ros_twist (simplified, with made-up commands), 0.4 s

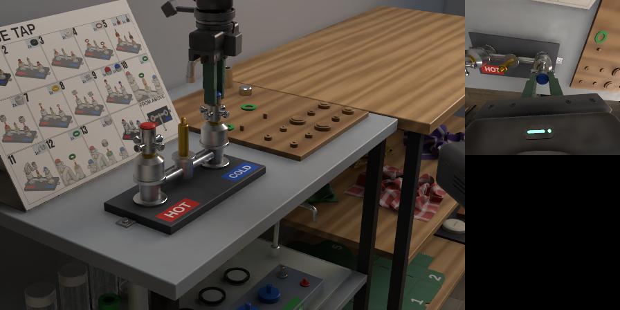R 230 542 150, 0 0 -100, 82 -57 0, 24. Base. Camera -925 768 546, 89 -20 -40, -21 -98 1

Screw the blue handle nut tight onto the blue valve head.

twist: {linear: {x: 0.000, y: 0.000, z: 0.000}, angular: {x: 0.00, y: 0.00, z: -2.24}}
gripper: {position: 0.000}
cmd_vel: {linear: {x: 0.000, y: 0.000}, angular: {z: 0.000}}
